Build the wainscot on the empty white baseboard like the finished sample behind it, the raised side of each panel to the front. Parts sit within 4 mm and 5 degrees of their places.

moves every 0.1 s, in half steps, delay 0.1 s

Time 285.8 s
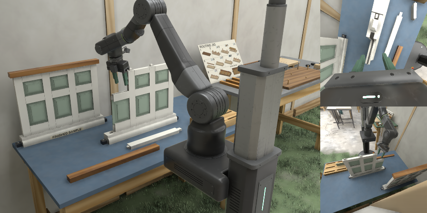C522 R449627653510597520588501452056e491526575

R520538465493436500500
R518542469496434501500
R516544470496434501500
R516542470494434499500
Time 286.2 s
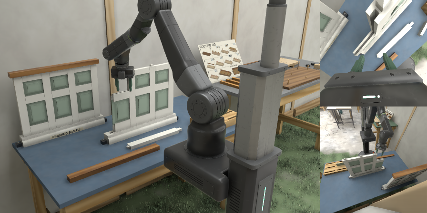C522 R453635646500598519600500499056e494523573

R514542471493432497500
R514542474493432497500
R514542474493434497500
R515542476496434498500
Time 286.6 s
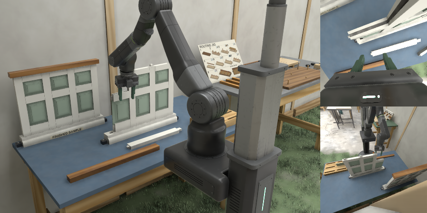C522 R456645640493599513588500548056e495523574

R513544477498434497500
R512544478497432495500
R513546479497432495500
R514548481497434495500
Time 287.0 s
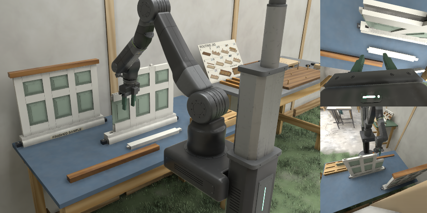C522 R458655635491599506553500585056e493526578

R512550482498434494500
R510552483499434496500
R510554483501432494500
R510558486501432494500
